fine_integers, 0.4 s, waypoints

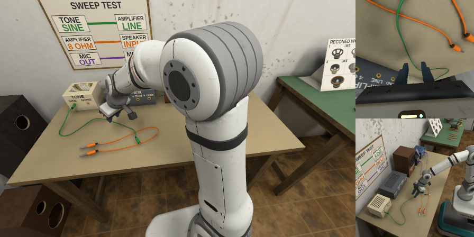R 533 300 895, 36 36 -86, -71 70 0, 31. Base. Camera 4 131 1331, 71 -17 -68, -23 -97 0
53267,30042,89496,-10211,24304,2803,3056,0,0,0

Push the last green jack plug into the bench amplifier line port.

51464,28923,89496,-16869,20923,4621,3056,23,0,0
